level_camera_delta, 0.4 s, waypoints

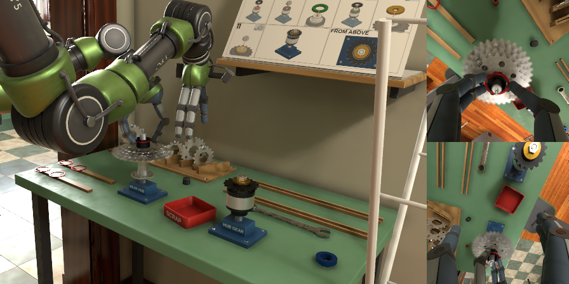R -30 235 936, 0 100 0, -27 0 -96, 126, tips 0 -75 146, 12 74 147, -12 74 147. L -155 290 1003, 0 100 0, 100 0 8, 36, tips 0 26 145, 12 -27 147, -12 -26 147. Base. Camera 435, 1 28 96, 100 -5 0

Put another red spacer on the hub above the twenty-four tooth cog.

R500500500500500500500i500500500m500500500 L501507500500500500498t500500500 B500500500
